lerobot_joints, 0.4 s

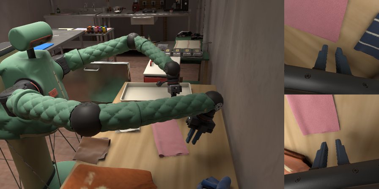R joints 103 35 -108 67 111 -105 -70, 912 -330 84, -37 -7 -93, 91 16 -37, 19. L joints 103 28 -103 92 -72 64 -110, 846 -27 87, 5 -34 -94, -16 93 -34, 19. Torso joints 506. Base. Camera 799 -1165 746, -10 88 -46, 99 9 -4
{"right_j1.pos": 102.8, "right_j2.pos": 35.2, "right_j3.pos": -108.1, "right_j4.pos": 66.7, "right_j5.pos": 110.5, "right_j6.pos": -104.8, "right_j7.pos": -70.2, "right_grip.pos": 17, "left_j1.pos": 103.2, "left_j2.pos": 28.0, "left_j3.pos": -102.5, "left_j4.pos": 91.5, "left_j5.pos": -71.9, "left_j6.pos": 64.3, "left_j7.pos": -110.4, "left_grip.pos": 17, "t1.pos": 506.4, "forward.pos": 0.0, "left.pos": 0.0, "turn_left.pos": 0.0}

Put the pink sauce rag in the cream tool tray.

{"right_j1.pos": 104.0, "right_j2.pos": 37.8, "right_j3.pos": -107.2, "right_j4.pos": 68.8, "right_j5.pos": 109.2, "right_j6.pos": -103.2, "right_j7.pos": -70.1, "right_grip.pos": 21, "left_j1.pos": 104.1, "left_j2.pos": 25.5, "left_j3.pos": -103.1, "left_j4.pos": 90.8, "left_j5.pos": -72.5, "left_j6.pos": 66.1, "left_j7.pos": -108.4, "left_grip.pos": 24, "t1.pos": 506.6, "forward.pos": 0.0, "left.pos": -0.1, "turn_left.pos": -0.1}
